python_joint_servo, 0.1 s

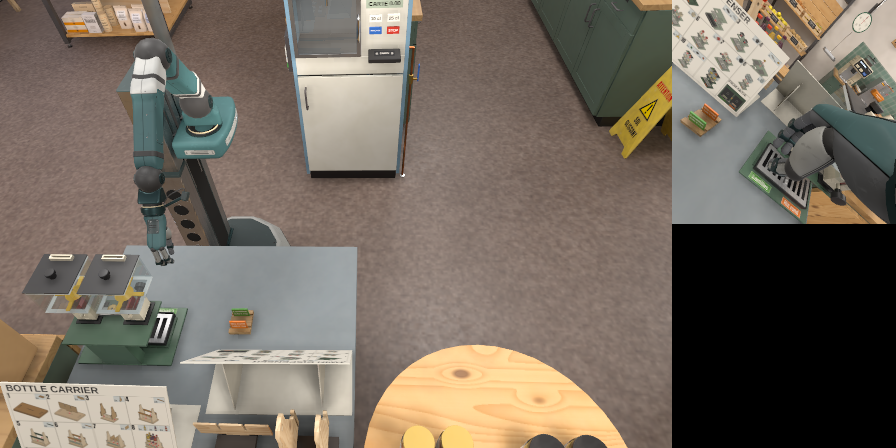R joints 88 27 103 13 0, 93 -597 1025, 0 0 -100, 3 -100 0, 17, tips 15 30 125, 24 62 126, 6 63 126. Torso joints 664. Base. Camera 670 -1350 2067, -6 64 -76, 100 4 -5
arm.servo_j([1.543, 0.477, 1.790, 0.232, 0.003])
arm.gripper.move(0.017)
arm.move_thumb(0.015, 0.030, 0.125)
arm.move_index(0.024, 0.062, 0.126)
arm.move_middle(0.006, 0.063, 0.126)
torso.move(0.664)
base.move(0.000, 0.000, 0.000)

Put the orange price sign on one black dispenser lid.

arm.move_thumb(0.015, 0.031, 0.125)
arm.move_index(0.024, 0.062, 0.125)
arm.move_middle(0.006, 0.063, 0.125)
base.move(0.058, 0.000, -0.003)
